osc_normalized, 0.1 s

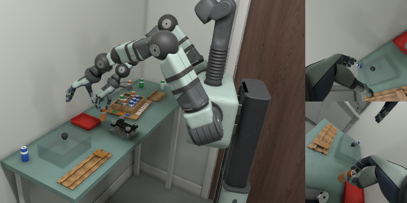R 523 -142 149, 2 2 -100, 76 65 3, 17, tips 12 24 104, 21 54 105, 5 54 104, -8 34 51. L 560 31 271, 0 0 -100, -100 0 0, 81, tips 13 10 103, 18 -89 104, 3 -89 105, -11 -90 102. Base. Camera 157 1059 825, 10 -89 -45, -99 -15 8

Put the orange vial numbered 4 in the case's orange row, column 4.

[-0.028, -0.152, 0.001, -0.003, -0.004, -0.007, 0.95, 0.000, 0.012, -0.006, -0.003, -0.011, 0.000, 0.000, 0.000, 0.000, 0.000, 0.000, 0.000, 0.001, -0.003, -0.001, 0.000, 0.000, 0.000, -1.00, 0.000, 0.000, 0.000, 0.000, 0.000, 0.000, 0.000, 0.000, 0.000, 0.000, 0.000, 0.000, 0.000, 0.000, 0.000]
